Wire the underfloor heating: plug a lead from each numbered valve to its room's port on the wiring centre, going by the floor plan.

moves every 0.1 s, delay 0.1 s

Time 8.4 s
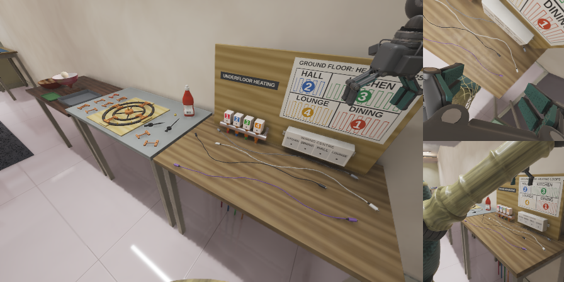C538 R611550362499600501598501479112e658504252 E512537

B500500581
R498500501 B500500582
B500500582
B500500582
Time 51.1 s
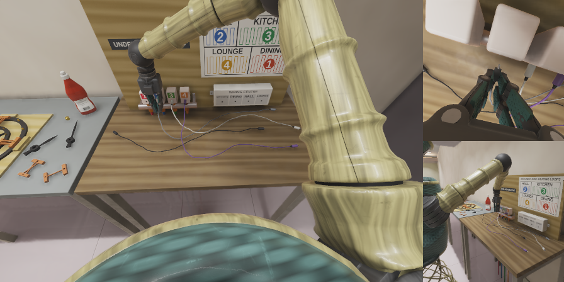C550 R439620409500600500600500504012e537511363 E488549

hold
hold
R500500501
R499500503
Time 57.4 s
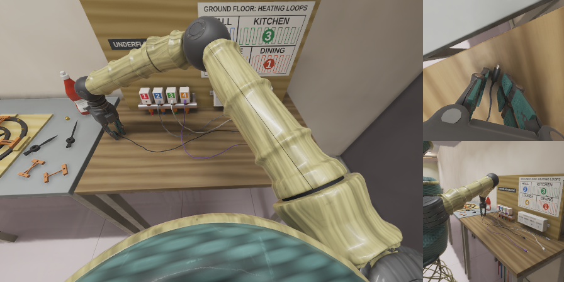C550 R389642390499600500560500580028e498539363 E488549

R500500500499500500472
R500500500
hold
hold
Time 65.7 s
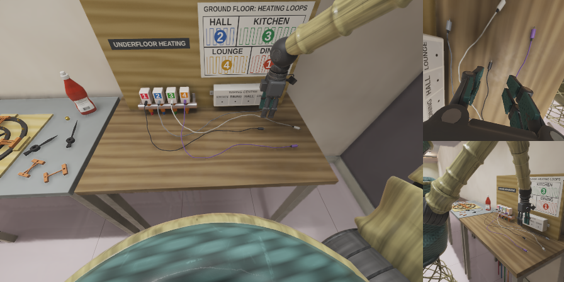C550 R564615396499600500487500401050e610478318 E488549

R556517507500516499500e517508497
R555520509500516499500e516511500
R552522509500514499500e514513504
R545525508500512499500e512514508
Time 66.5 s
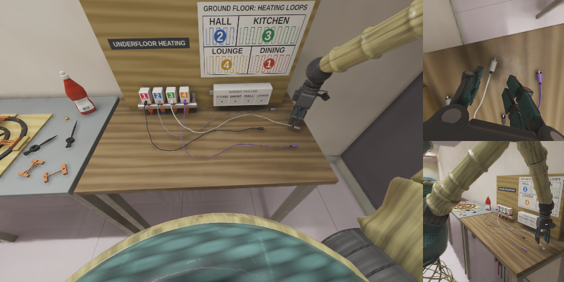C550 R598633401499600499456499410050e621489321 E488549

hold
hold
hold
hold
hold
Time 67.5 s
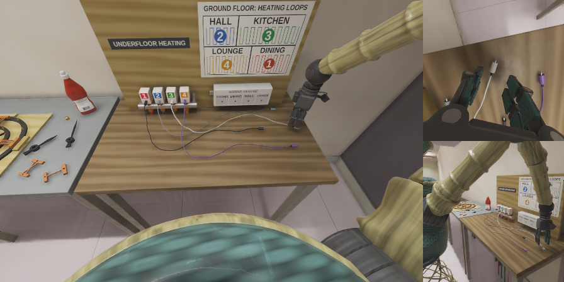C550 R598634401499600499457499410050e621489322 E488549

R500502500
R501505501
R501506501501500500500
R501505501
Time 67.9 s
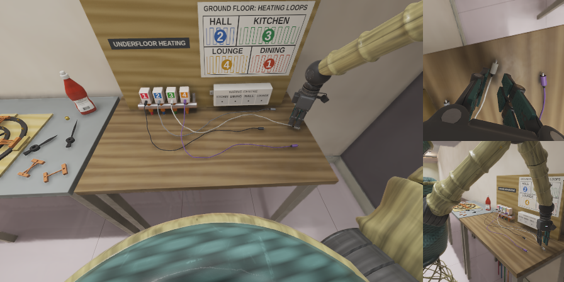C550 R598635402499600499457499410029e621490322 E488549

R500505500
R500505501500501499500
R500505501
R500505501501501500500
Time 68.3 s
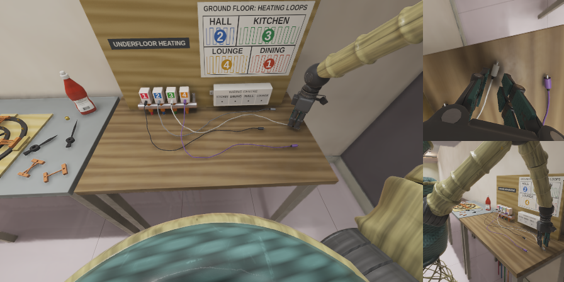C550 R599638402500600500456500410029e620491324 E488549

R500505500
R500505500e503504502
R500505500
R500505500
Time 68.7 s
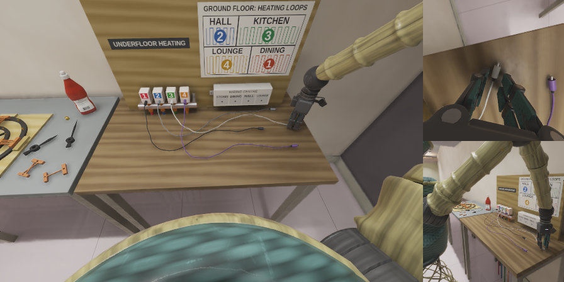C550 R599640402500600501455500411029e620492326 E488549

R500505500
R499505500
R499505500
R500505500
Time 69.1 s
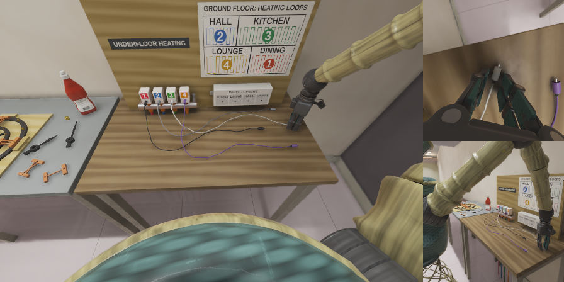C550 R599643403500600501455500411029e620493327 E488549

R500506500
R500499500
hold
R500500500
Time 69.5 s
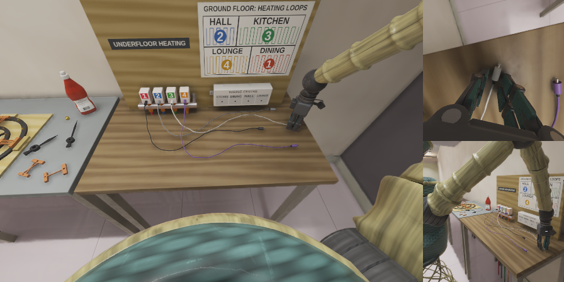C550 R599643403499600501455500411029e620493327 E488549

hold
hold
hold
R500500500500500500471
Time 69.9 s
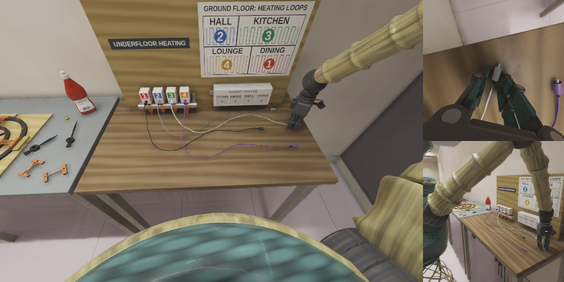C550 R599643403500600501455500411029e619493327 E488549

hold
hold
hold
hold
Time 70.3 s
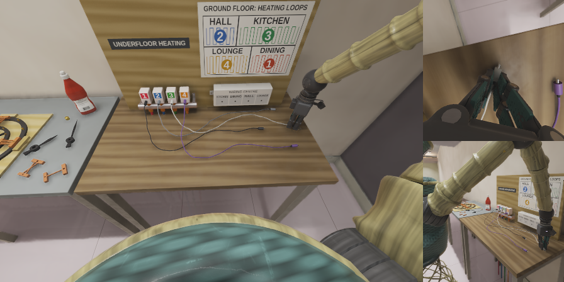C550 R599643403500600501455500411011e620493327 E488549

hold
R494489500500499500500
R486480500500496500500
R474476500500487499500e496490493
R464478500500478500500
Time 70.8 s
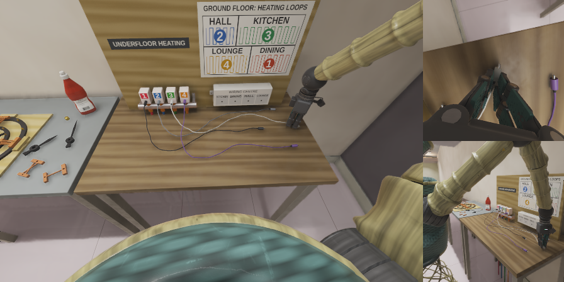C550 R595638403500600501460501408011e618490325 E488549

R459483501500472500500
R459487502500470500500e498502503
R458490502499468500500e501506505
R459491501499468501500e501508507
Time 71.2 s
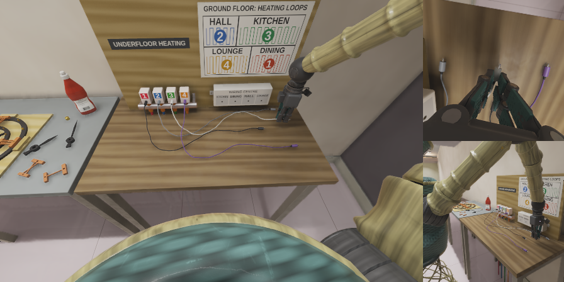C550 R578631403501600501501501400011e617490326 E488549

R460492502500468501500e499507509
R459493503500467501500e498508511
R459494503500467500500e496509513
R459495503500467500500
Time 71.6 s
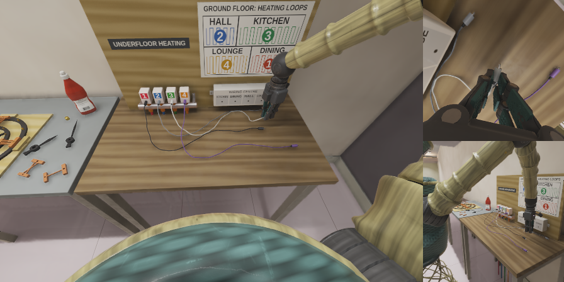C550 R560628404500600500549500413011e615493331 E488549

R460495503499467501500
R459496504499468501500e491511516
R459497504500468500500e489512518
R458497505500468500500
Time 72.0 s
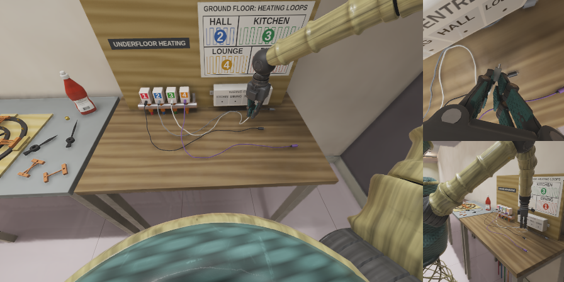C550 R543625406500600500584500446011e610497338 E488549

R457497506500469501500
R457498508500470501500e481512520
R459500510500474500500e480513520
R463501512500480501500
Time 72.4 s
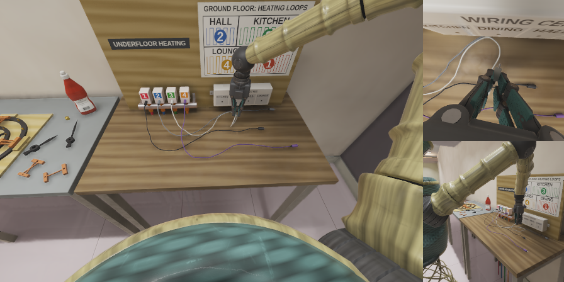C550 R525624409500600500599500489011e601502347 E488549

R473502513500488501500
R483502513
R492501509
hold
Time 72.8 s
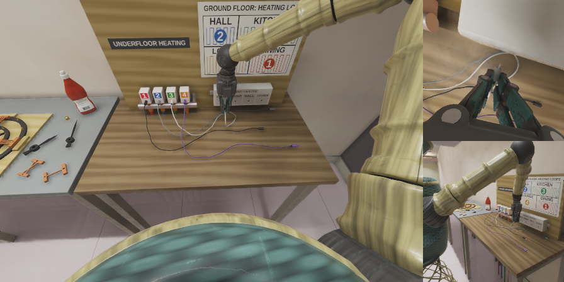C550 R514625415500600500600500504011e594504352 E488549

hold
hold
hold
hold
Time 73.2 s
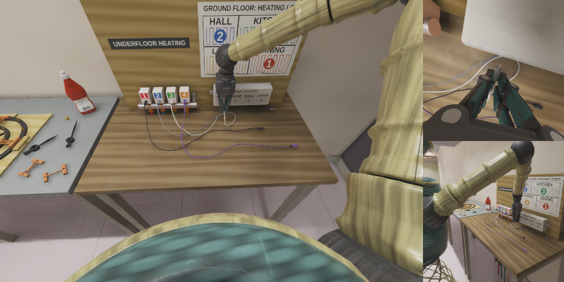C550 R514625415499600500600501504011e594504352 E488549

R499500502
R499500504
R498500504
R498500504
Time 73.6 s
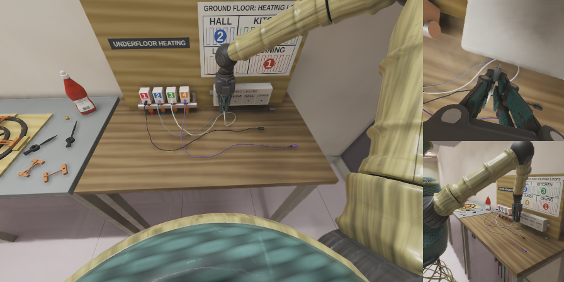C550 R514625416500600500600500504011e594505352 E488549

R499500505
R499500505
R499500505
R499499505
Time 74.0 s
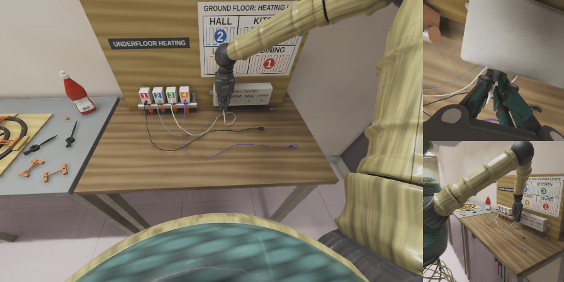C550 R514626419500600500600500504011e593505353 E488549

R499499504
R499500504e501503502
R499500505e501504503
R500500507
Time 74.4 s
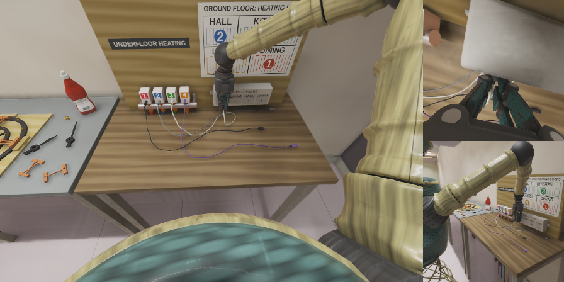C550 R513625420500600500600500504011e593507355 E488549

R500501508501499500500
R500501509
hold
hold
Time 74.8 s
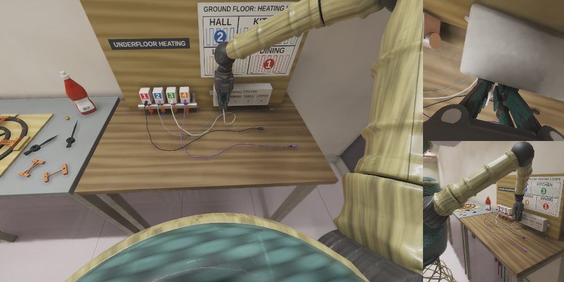C550 R513626422500600500600500505011e592507355 E488549

hold
R500501501
R500501499
R500501498
hold
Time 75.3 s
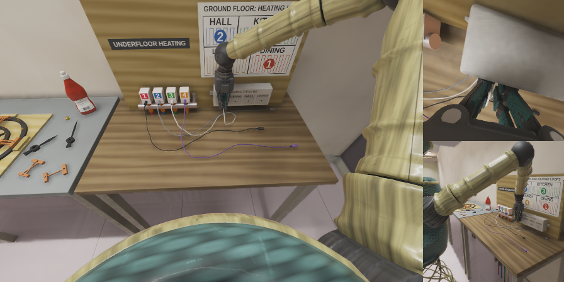C550 R513626421500600501600500504011e592506354 E488549

hold
R500499500500500500500
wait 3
R500500499500500500519
hold
hold
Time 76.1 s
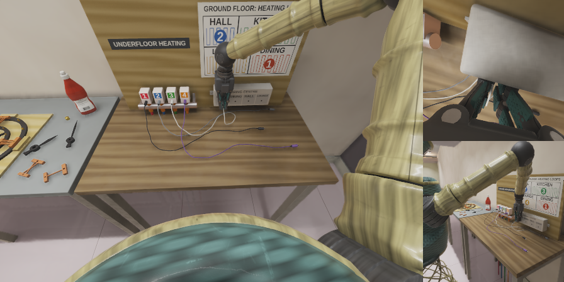C550 R513626421499600500600501505023e593507354 E488549

R499499500
R500496498
R501488492500501500500
R505483485500506500500
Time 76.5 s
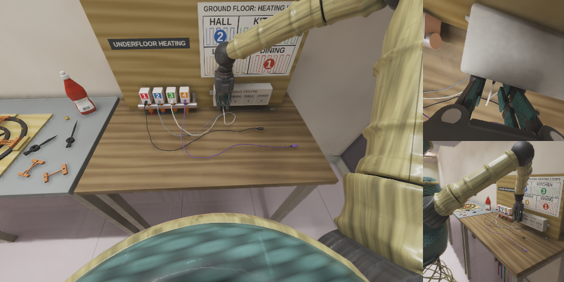C550 R514625420499600500600501504031e593505353 E488549

R510483480500517500500e509482484
R515489479499527500519e508480482
R519495481499532500500e505480482
R521499484500535499500e504481483
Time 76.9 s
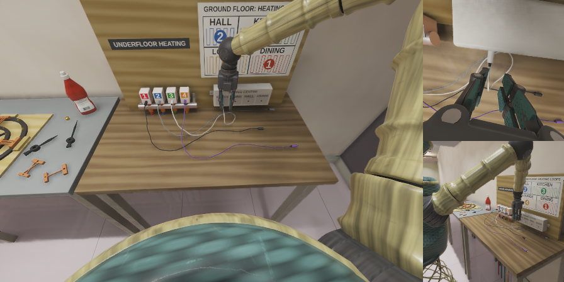C550 R519619412499600500597501475037e597496345 E488549

R523500485500536499500
R524502486500535500500
R525505487499534500500e501485485
R527506488499534499500e500487486
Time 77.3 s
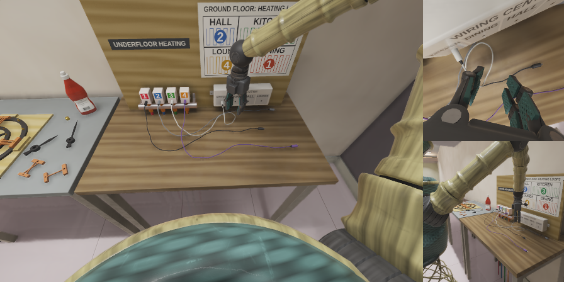C550 R527620407499600500576501434050e597490340 E488549

R529508489500534499500e499487487
R529509489500533500500
R530511489500532500500
R531514491500529499500e496491492
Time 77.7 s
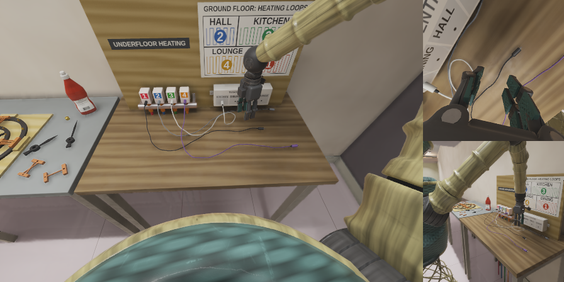C550 R540623402499600500534500406050e598485334 E488549

R528517492500525499500e498496497
R523518494500519500500e498499501
R515517496500510500500e497502504
R507513497500504499500e497504505
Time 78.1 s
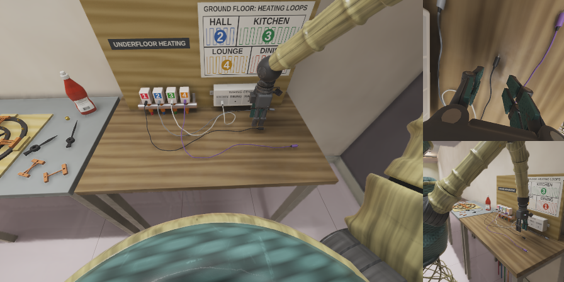C550 R552631398499600500495499400050e596483333 E488549

R502507499e498502503
Re498500502
hold
hold
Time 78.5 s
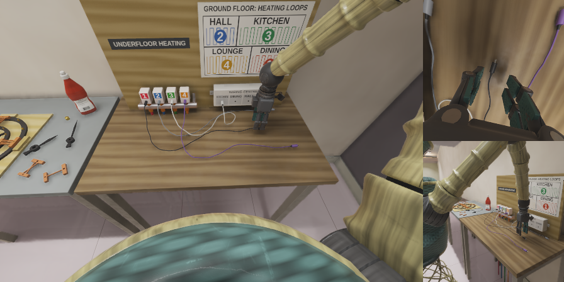C550 R554634398500600500493500400050e596484334 E488549

R500503501500500500479
R501506502
R501510503500501500500
R501512504
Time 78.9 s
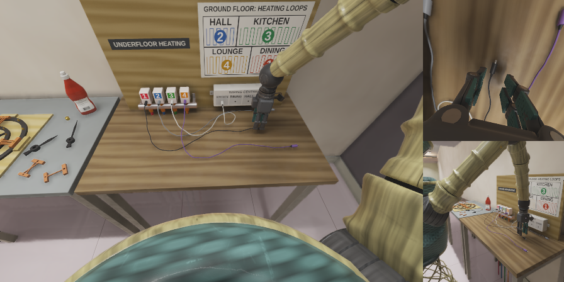C550 R554635398500600499493499400029e596485335 E488549

R501514503500501500500
R501513501
R500510500
R500506500
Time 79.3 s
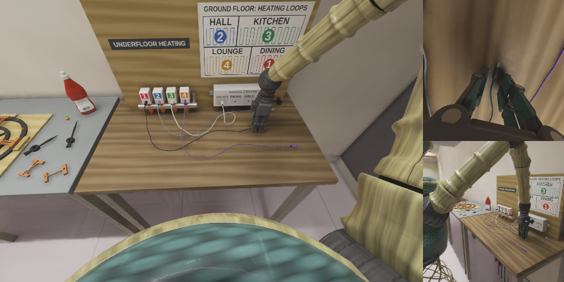C550 R555642399500600499491499400029e593488339 E488549

R500503500
hold
hold
R499499500501500500472
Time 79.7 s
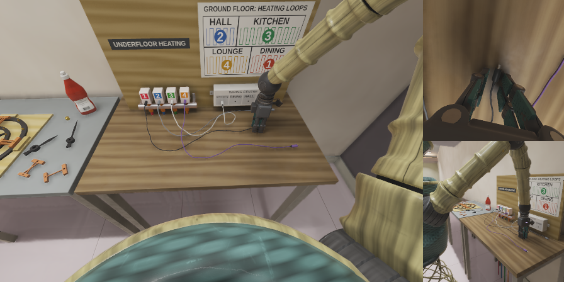C550 R555643399500600499491499400029e593488340 E488549

hold
hold
hold
hold
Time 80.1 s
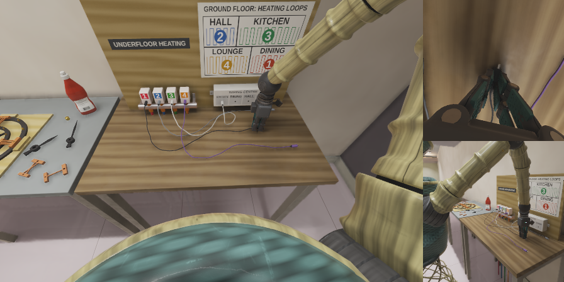C550 R555643400500600500491500400012e592488340 E488549

hold
R498489500500499500500e508498493
R495478501500495500500e512494488
R491473502499484500500
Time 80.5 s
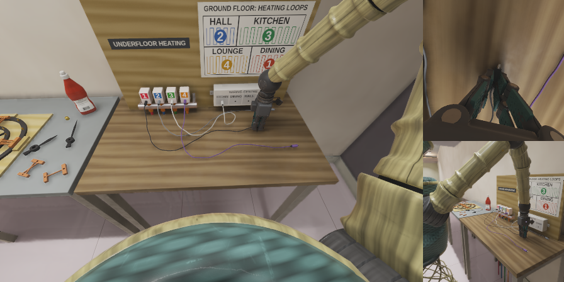C550 R554638400499600500495500400012e595486337 E488549

R486475503499472500500
R483481505500465500500e521508496
R483485506500462501500
R484488506500461501500
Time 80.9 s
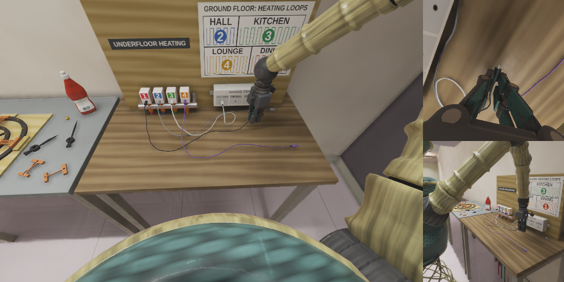C550 R547629402499600500542500409012e603489335 E488549

R483491507500460501500e517516506
R482493507500460500500e515518508
R483494508500460500500e511518509
R483495510500461500500e508518511
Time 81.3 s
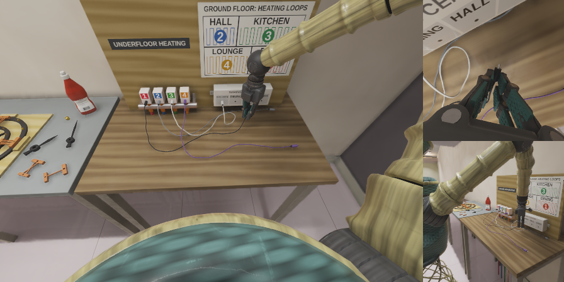C550 R541626404499600500582501443012e608494337 E488549

R482495512500462501500e505518512
R483498514500466501500e501517513
R484500516500472500500e497516514
R488501518500483500500
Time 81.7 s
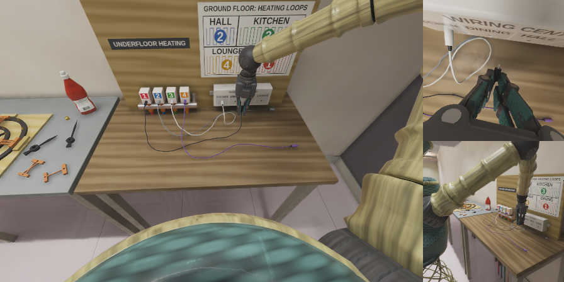C550 R533624411499600499600501497012e609503343 E488549

R492503517500493500500
R496502510501498500500
R499500503
hold
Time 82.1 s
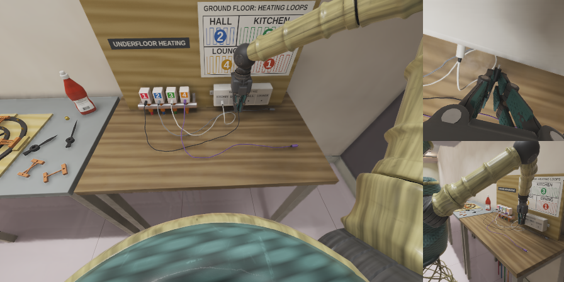C550 R531625416499600500600501504012e607505346 E488549

hold
hold
R499500502
R498499504
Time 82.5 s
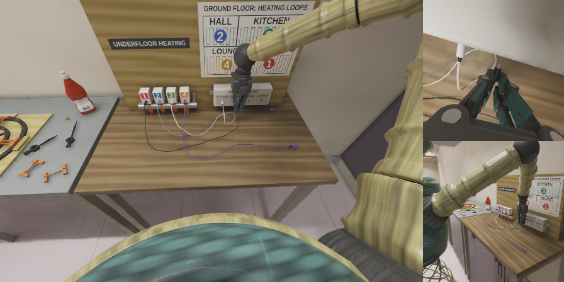C550 R531625416499600500600501503012e607505346 E488549

R497499505
R497500505
R498500505
R498499505
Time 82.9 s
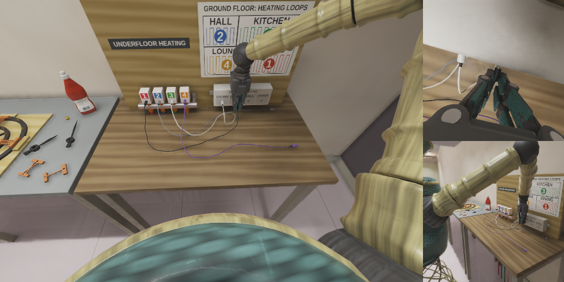C550 R530625418499600500600501503012e605505348 E488549

R498499505
R499500504
R499500504
R500499505
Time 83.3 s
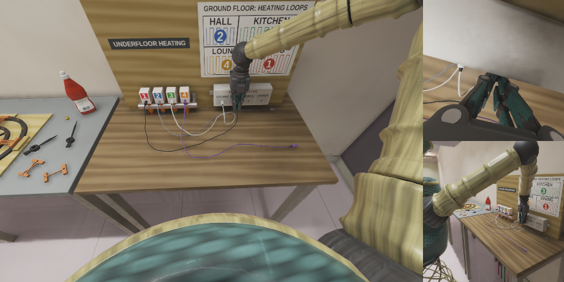C550 R530625420499600500600501503012e604506349 E488549

R500499506
R499500507
R499500508
R499500509
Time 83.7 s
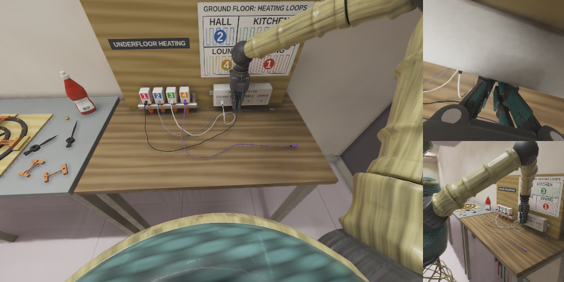C550 R530625422499600499600501503012e603507350 E488549

hold
hold
R500500502e505502499
R500500499
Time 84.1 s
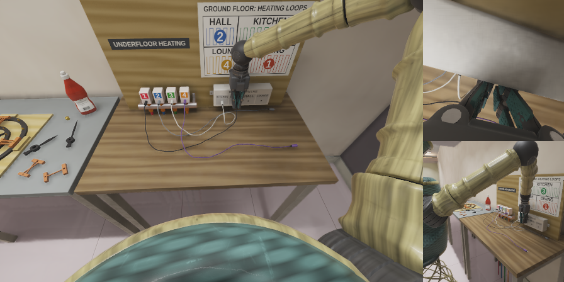C550 R530625423500600499600501503012e604507350 E488549

hold
hold
R499500498500499500500
hold
hold
